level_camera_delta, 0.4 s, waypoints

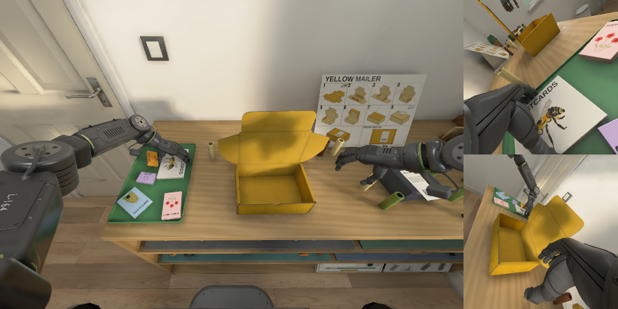R 321 389 270, -11 99 9, -76 -14 64, 55, tips 12 6 104, 17 73 105, 4 73 105, -10 74 102, -23 75 91. L -242 569 456, -3 100 0, -100 -3 0, 81, tips 12 18 98, 18 -97 99, 3 -98 100, -10 -95 99, -23 -90 84. Base. Head 0 49. Camera 583, 0 75 66, 100 0 0

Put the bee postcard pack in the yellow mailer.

R499500501500500500501t500500500i500500500m500500500r500500500l500501500 L499506499500500497500t500496502i500502501m500502501r500501500l499499499 B500500500 E500499
